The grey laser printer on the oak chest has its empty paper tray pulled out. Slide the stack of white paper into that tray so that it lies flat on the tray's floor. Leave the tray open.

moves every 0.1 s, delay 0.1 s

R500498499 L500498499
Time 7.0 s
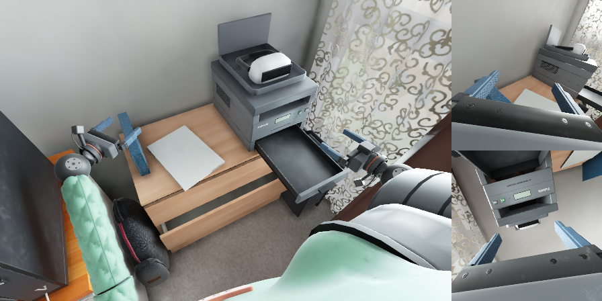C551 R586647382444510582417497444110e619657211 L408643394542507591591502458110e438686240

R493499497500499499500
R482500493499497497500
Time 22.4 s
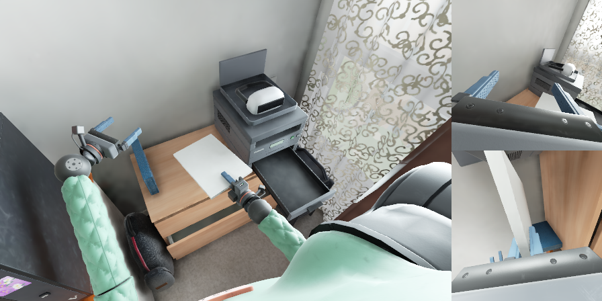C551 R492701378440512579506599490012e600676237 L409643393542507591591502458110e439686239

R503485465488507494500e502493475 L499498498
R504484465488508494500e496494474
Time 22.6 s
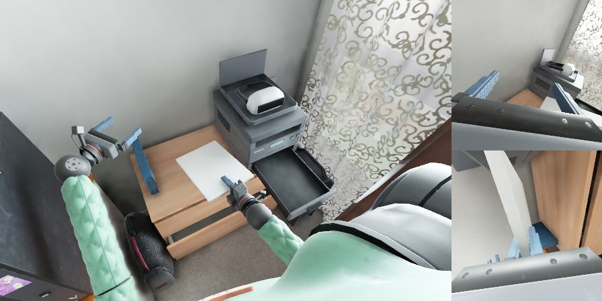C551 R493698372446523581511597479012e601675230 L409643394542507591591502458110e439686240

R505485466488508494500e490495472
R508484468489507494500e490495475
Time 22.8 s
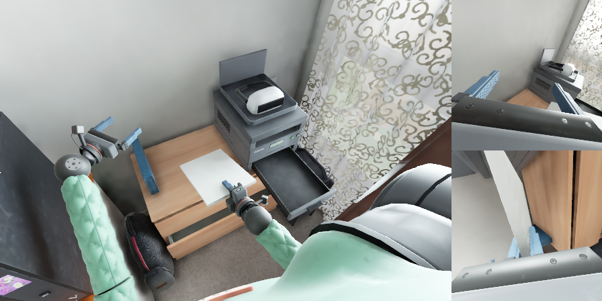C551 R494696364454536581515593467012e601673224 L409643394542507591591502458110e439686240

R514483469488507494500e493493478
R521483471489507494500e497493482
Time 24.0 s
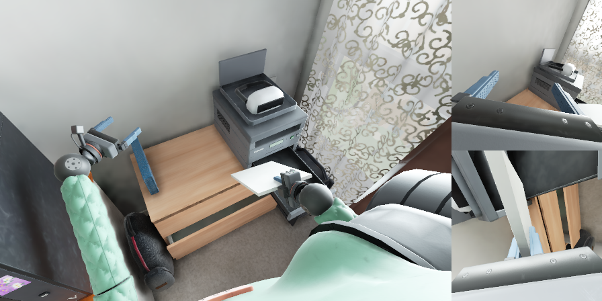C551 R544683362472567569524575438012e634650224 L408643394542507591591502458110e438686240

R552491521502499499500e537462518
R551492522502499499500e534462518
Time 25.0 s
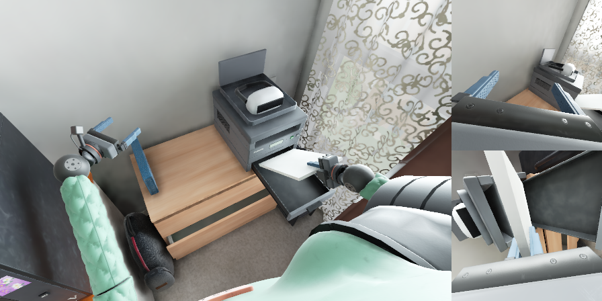C551 R578690382465564568529577443012e663620242 L408643394542507591591502458110e437686239

Re499501502
Re499501503
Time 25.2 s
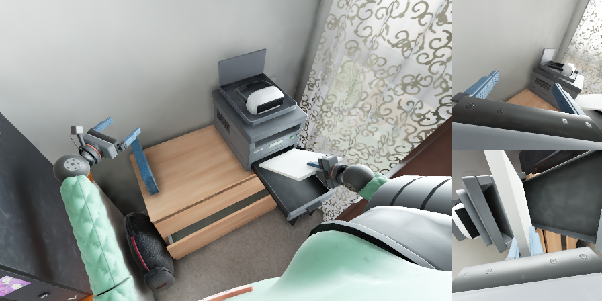C551 R578690382465564568530576443012e663620243 L408643393542507591591502458110e437686239

Re499502502
Re499502502
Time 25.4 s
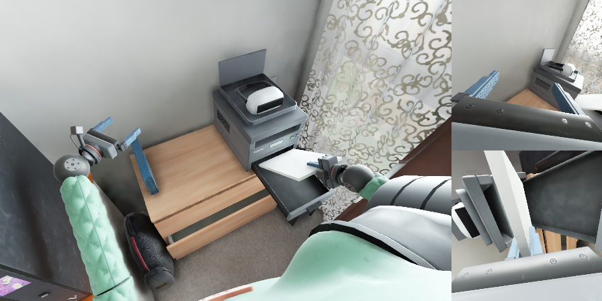C551 R578690382465564568530576443012e663620243 L408643394542507591591502458110e437686239

Re498502502
hold
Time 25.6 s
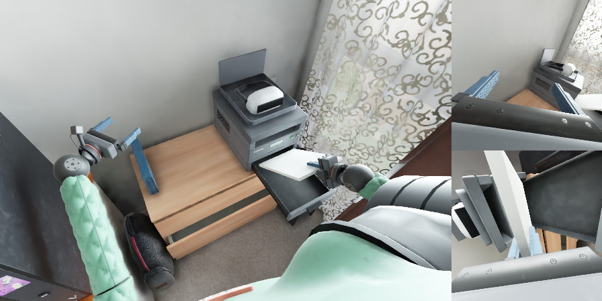C551 R578690383465565568530576443012e663620243 L408643394542507591591502458110e437686240

hold
R500496498
Re498502501
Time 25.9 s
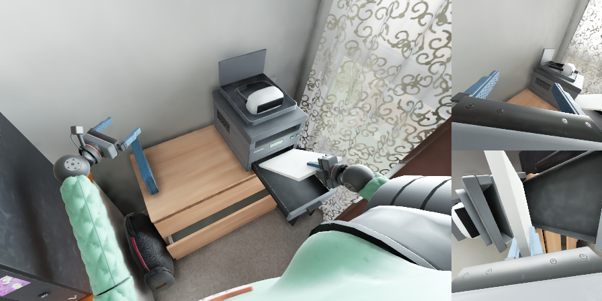C551 R578690382465565568530576443012e663620243 L408643394542507591591502458110e437686239

Re492511495
Re485521488
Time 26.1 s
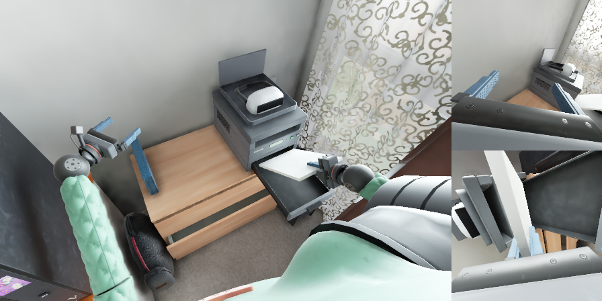C551 R578690382465565568530576443012e663620243 L408643394542507591591502458110e437686239

Re481527485
Re478528484
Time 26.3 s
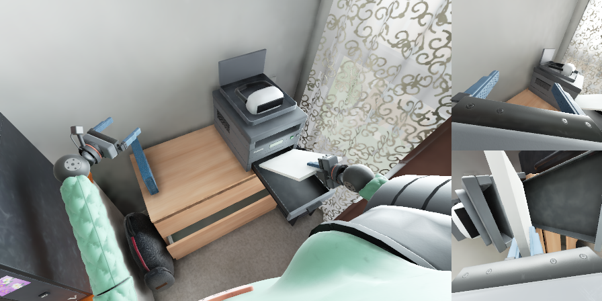C551 R578690382465565568530576442012e660624240 L408643394542507591591502458110e437686239

Re473533482
Re471534482
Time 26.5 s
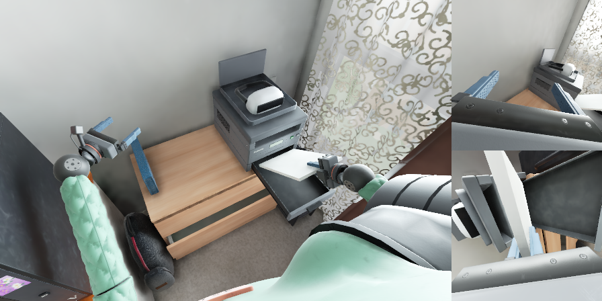C551 R578690382465565568530576443012e657628237 L408643394542507591591502458110e437686240

Re466537481
Re465537480
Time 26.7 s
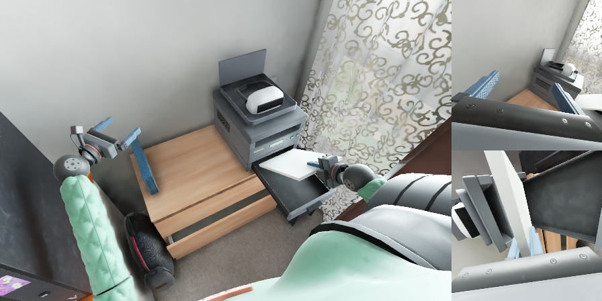C551 R579690383465564568530576443012e655630235 L408643394542507591591502458110e437686240

Re444558470
Re460540481
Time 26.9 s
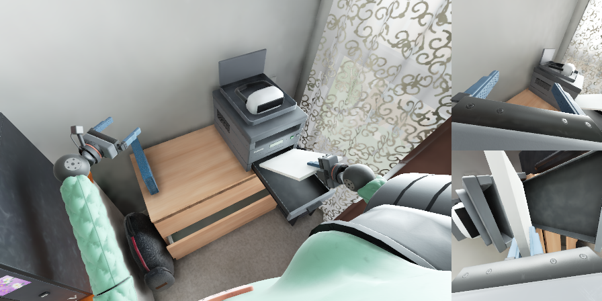C551 R579690383465565568530576443012e650635232 L408643394542507591591502458110e437686240

hold
hold
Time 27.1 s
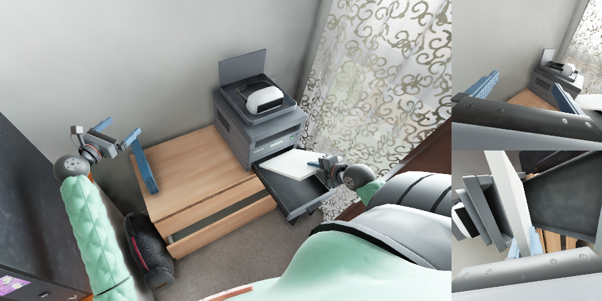C551 R579690383465565568530576443012e643643228 L408643394542507591591502458110e437686240

hold
hold
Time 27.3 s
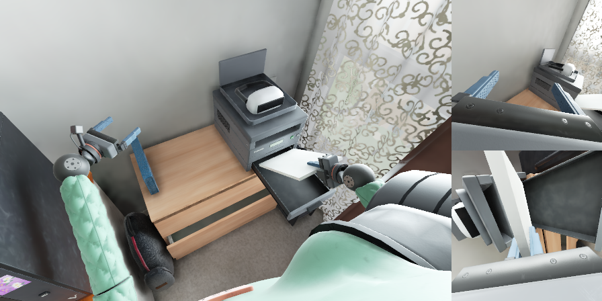C551 R579690383465564568530576443012e641645227 L408642394542507591591502458110e438686240

R500504500
R499510502
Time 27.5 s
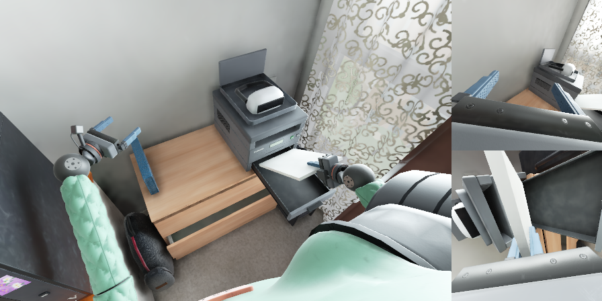C551 R579690383465564568530576443012e640645227 L408643394542507591591502458110e438686240

R497513504
R496512505
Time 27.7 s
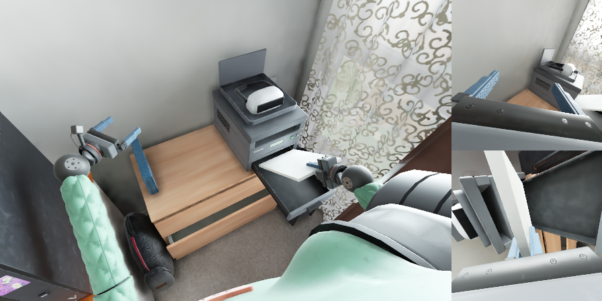C551 R578693383465564568530577443012e639646227 L408643394542507591591502458110e437686240

R495511507
R494509510
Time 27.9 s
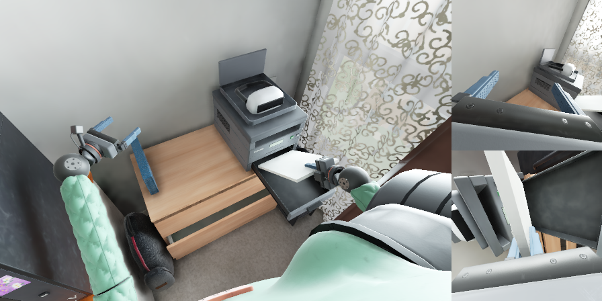C551 R578696385465564568530576443012e638648229 L408643394542507591591502458110e438686240

R493506512
R492504513
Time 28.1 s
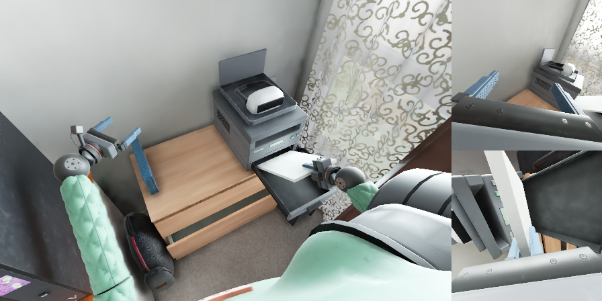C551 R577699387465564568530576443012e637650231 L408643394542507591591502458110e438686240

R492502512
R493501512
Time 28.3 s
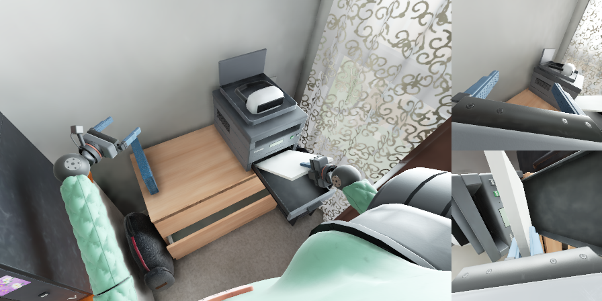C551 R576701389465565568530576443012e635652234 L408643394542507591591502458110e438686240

R495499506
hold
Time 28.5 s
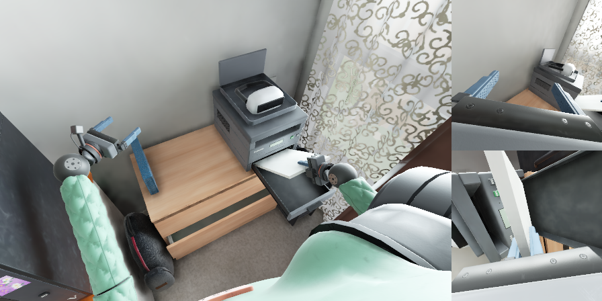C551 R574702393465565568530576443012e634654237 L408643394542507591591502458110e438686240

hold
hold
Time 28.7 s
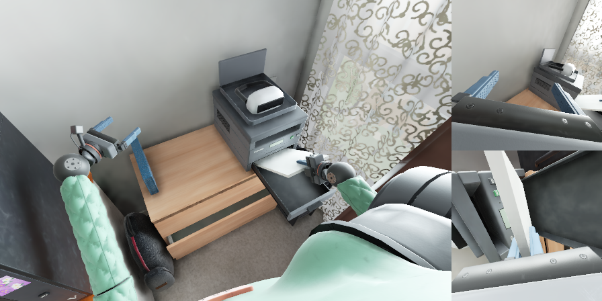C551 R573702393465564568530576443012e634655237 L408643393542507591591502458110e438686239

hold
hold
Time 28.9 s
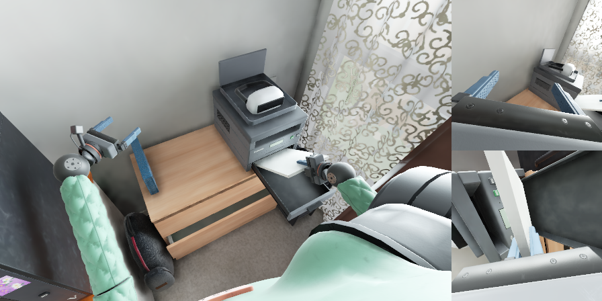C551 R573702393465564568530576443012e634655237 L408642393542507591591502458110e438686240

R499498500500500500528
hold
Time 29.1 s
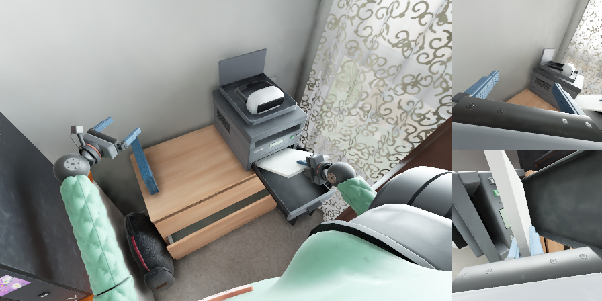C551 R573702394465564568530576443012e634655237 L408643394542507591591502458110e438686240

hold
hold
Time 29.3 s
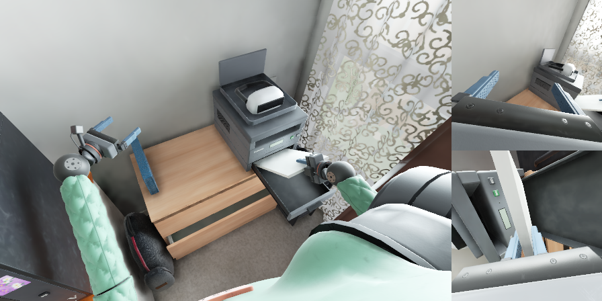C551 R573702394465565567530576442031e634655238 L408643394542507591591502458110e438686240

hold
R500498498
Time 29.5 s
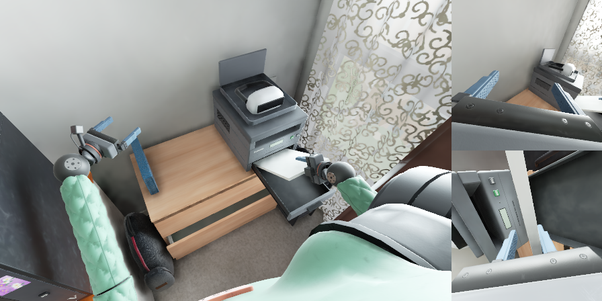C551 R573702394465565568530576443041e634655238 L408643394542507591591502458110e438686240

R501503497499500500509
R502511494498500499500
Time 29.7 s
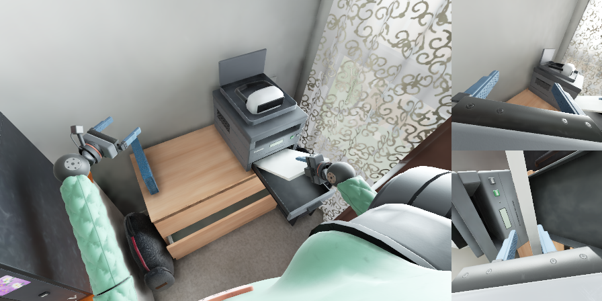C551 R573702394465564568529577443041e634655238 L408643394542507591591502458110e438686240

R504518491496500497511
R505522488494500497500e502497503
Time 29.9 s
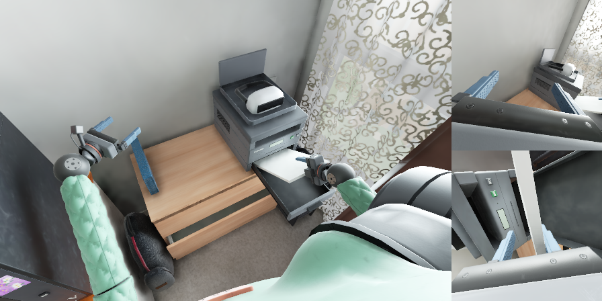C551 R574705393465565567530576442050e634655237 L408643394542507591591502458110e438686240

R505523487493500497507e503496504
R506524487493500496500e502499504
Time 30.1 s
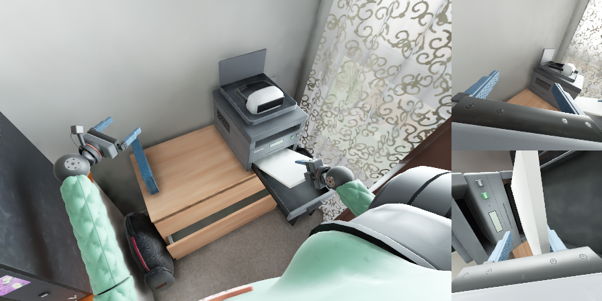C551 R575710391467569564531573439061e634655237 L408643394542507591591502458110e438686240

R506525486492500495500
R507523485490500495500
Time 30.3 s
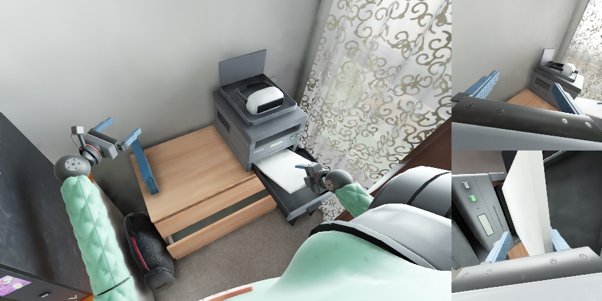C551 R576716388469573561533568435069e634654237 L408643394542507591591502458110e438686240

R507521484489500494500
R507519485488500494500
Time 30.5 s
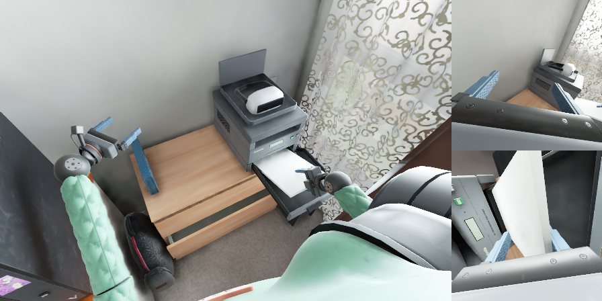C551 R578722385471578556536563431069e634654238 L408643394542507591591502458110e438686240

R506516486487500493500
R506514487486500493500
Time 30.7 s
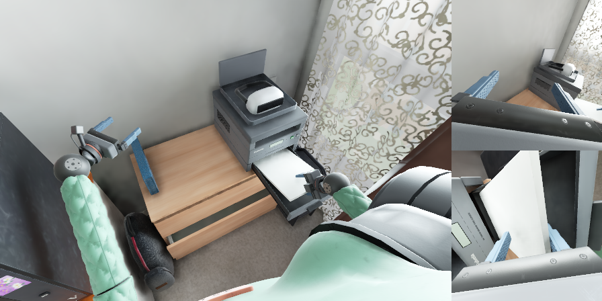C551 R579727382475584549538555426069e635654239 L408643394542507591591502458110e438686240

R505510489487500493500
R504506492488500493500
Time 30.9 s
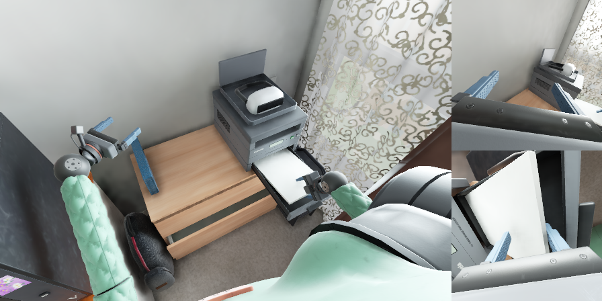C551 R581730379479589540541545421069e636654242 L408643394542507591591502458110e438686240

R502502495491500495500
hold
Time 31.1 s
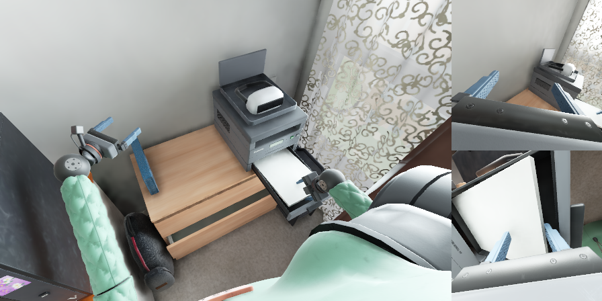C551 R582732378484593532543536417069e637654246 L408643394542507591591502458110e438686240

R499498498
hold
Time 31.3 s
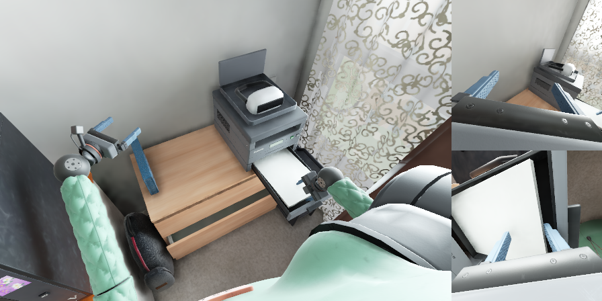C551 R582733377485595529543532416069e637653247 L408643394542507591591502458110e438686239

hold
R500494498
R501491496
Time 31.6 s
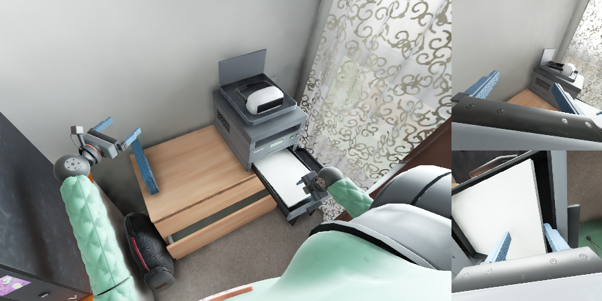C551 R582733377485595529543532416069e637653248 L408643394542507591591502458110e438686240

R502490495e506494501
R502489494500500500503
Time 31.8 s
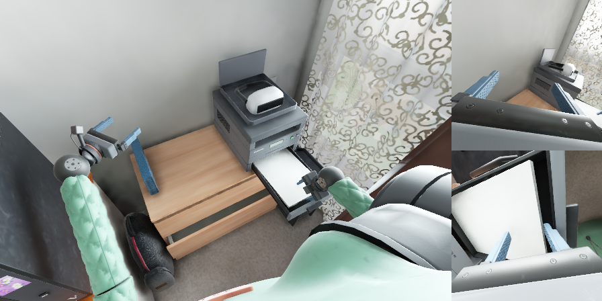C551 R582732376485595529543532416069e638653247 L408643394542507591591502458110e438686239

R503485494
R503480494501500500512
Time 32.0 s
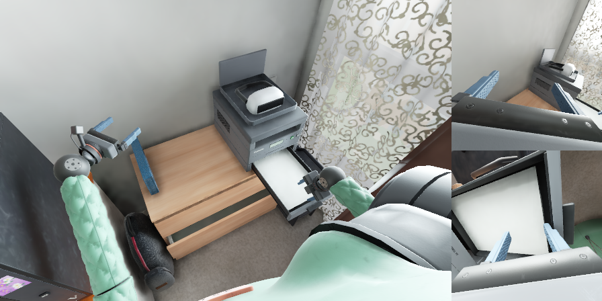C551 R583730375485595529543532416068e640651246 L408643394542507591591502458110e438686239

R502470495503500501500
R502460494505500503521
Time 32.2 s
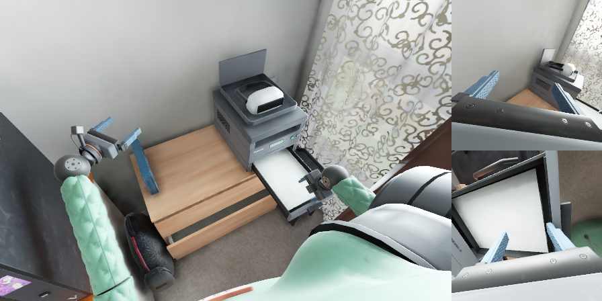C551 R583726375485595529543533416080e641650245 L408643394542507591591502458110e438686240

R501452496510500505500
R501452497512500506510e505488474
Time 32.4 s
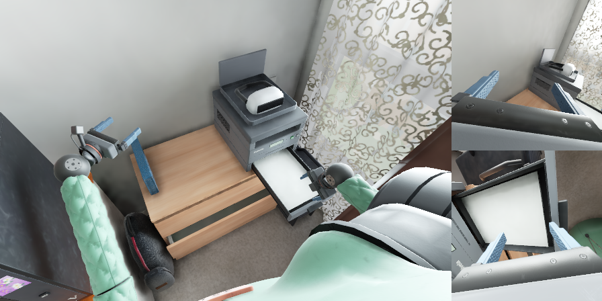C551 R584718374483593532543536417101e643647241 L408643394542507591591502458110e438686239

R500461497511500506500e504490479
R500473499508500504500
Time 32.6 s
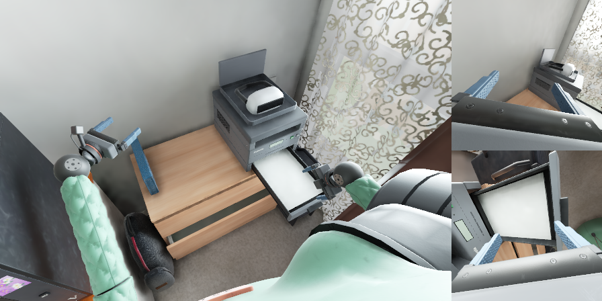C551 R584710373481590538542543420110e644645235 L408643394542507591591502458110e438686239

R500486500504500502500
R499494500502500501500
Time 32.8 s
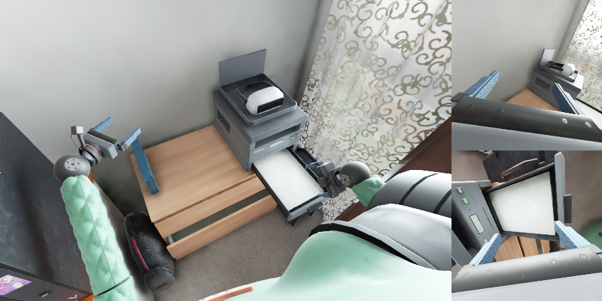C551 R584702373477586546539551424110e644643232 L408643394542507591591502458110e438686240

hold
hold
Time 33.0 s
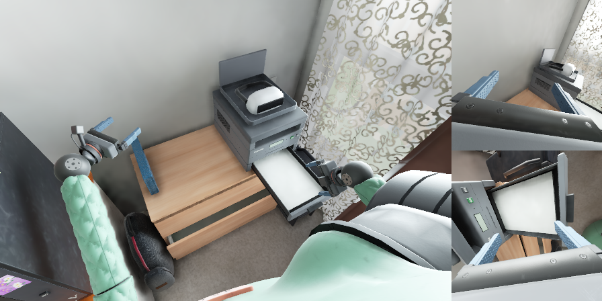C551 R584701374476585547539553424110e644643231 L408643394542507591591502458110e438686240

R500498498
hold
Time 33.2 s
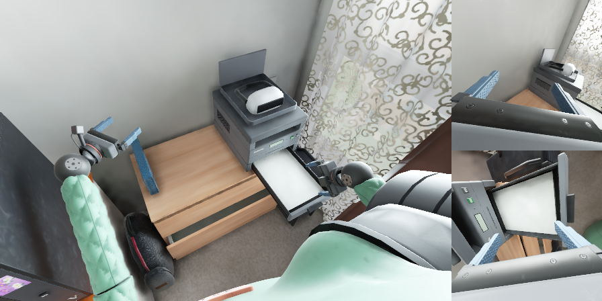C551 R584701373476585547539553425110e644643231 L408643394542507591591502458110e438686240

hold
hold
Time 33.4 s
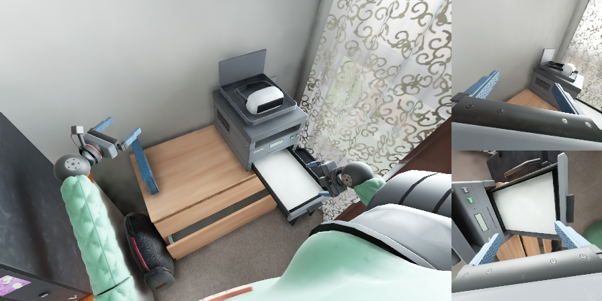C551 R584701373476585547539553425110e644643231 L408643394542507591591502458110e438686240

hold
hold
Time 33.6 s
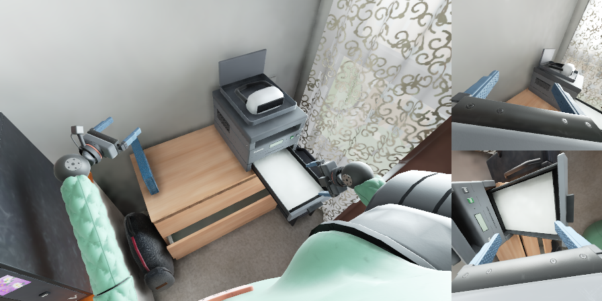C551 R584701373476585547539553425110e644643231 L408643394542507591591502458110e438686240

hold
hold
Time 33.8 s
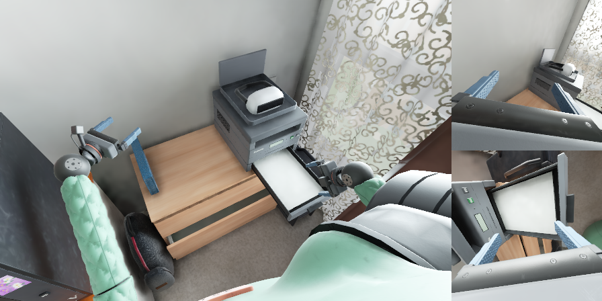C551 R584701373476585547539553425110e644643231 L408643394542507591591502458110e438686240

hold
hold
